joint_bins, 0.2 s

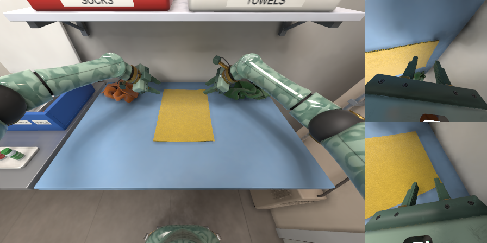R joints 84 29 -63 70 98 -68 -30, 725 -123 873, 43 52 -73, 90 -26 35, 42. L joints 102 33 -97 69 124 -46 117, 724 124 877, 42 -58 -70, 86 1 51, 42. Torso joints 203. Base. Head 0 50. Camera 207 0 1230, 64 0 -77, 0 -100 0

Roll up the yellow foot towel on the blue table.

131 141 117 153 131 134 208 103 128 140 130 149 133 131 136 102 127 128 128 128 128 128
